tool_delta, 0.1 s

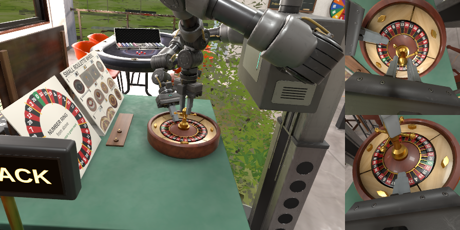R 47 498 956, 36 67 -65, -88 1 -48, 0. L 79 418 889, 0 100 0, 71 0 -71, 25. Base. Camera 557, 3 45 89, 100 -6 0

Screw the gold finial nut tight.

R499503500499500500500 L500500500500500530475 B500500500
